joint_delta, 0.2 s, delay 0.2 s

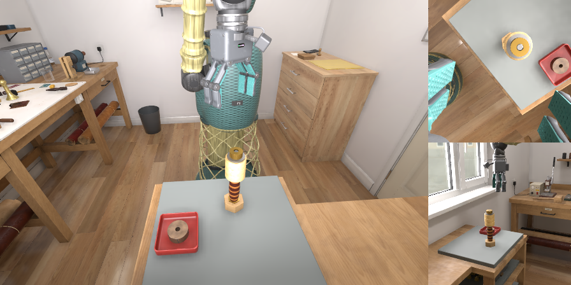R joints 162 -4 4 90 3 -71 152, 731 -148 361, 1 1 -100, 53 -85 0, 100. Torso joints 497. Camera 1195 -246 549, -82 9 -56, 13 99 -2

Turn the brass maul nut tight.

done
